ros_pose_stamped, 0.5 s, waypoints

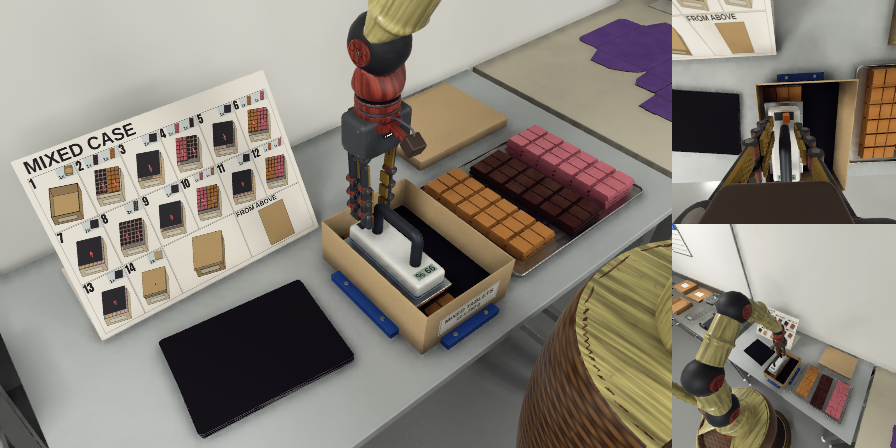R 521 80 149, 0 0 -100, 0 -100 0, 32. Base. Camera -6 545 778, 58 -43 -69, -60 -80 -1
pose: {position: {x: 0.5210, y: 0.0799, z: 0.1486}, orientation: {x: 1.000, y: -0.002, z: -0.002, w: 0.001}}
gripper: {position: 0.0323}
base: {forward: 0.0000, left: 0.0000, turn_left: 0.000}

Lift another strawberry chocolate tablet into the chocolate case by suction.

pose: {position: {x: 0.4640, y: 0.0801, z: 0.1722}, orientation: {x: 1.000, y: -0.002, z: -0.002, w: 0.000}}
